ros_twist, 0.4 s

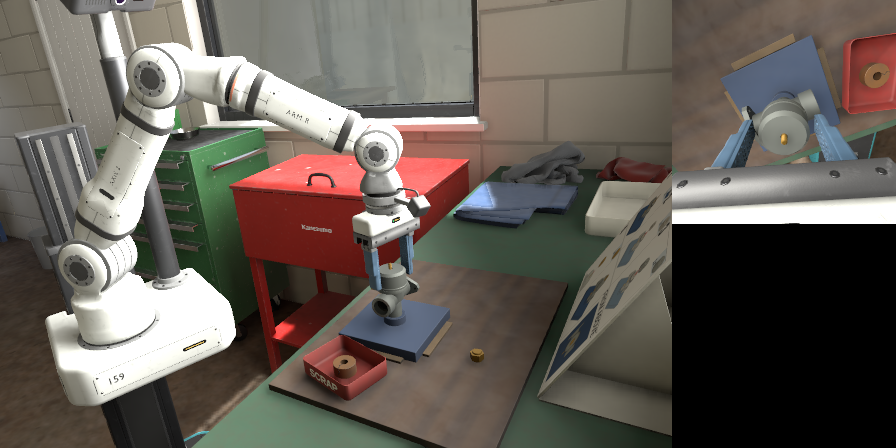R 477 401 945, 1 0 -100, 7 -100 0, 66. Base. Camera 1110 -85 1348, -80 49 -35, 56 82 -12

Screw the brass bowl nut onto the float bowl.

twist: {linear: {x: 0.016, y: 0.003, z: 0.083}, angular: {x: 0.00, y: 0.00, z: -0.03}}
gripper: {position: 0.066}
cmd_vel: {linear: {x: 0.000, y: 0.000}, angular: {z: 0.000}}
